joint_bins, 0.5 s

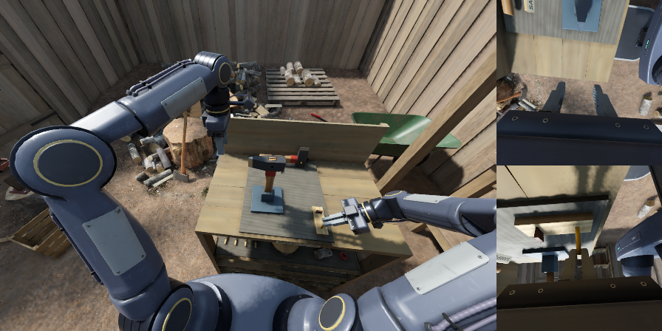R joints 35 25 3 108 25 67 -138, 367 -251 75, -2 77 -64, -100 -3 0, 7. L joints -12 24 19 68 -25 99 -61, 470 140 321, 0 1 -100, -100 -3 0, 45. Torso joints 508. Base. Camera 53 8 664, 70 8 -71, 11 -99 0

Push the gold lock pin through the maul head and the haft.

116 106 134 133 119 130 134 0 128 128 128 128 128 128 128 105 128 128 128 128
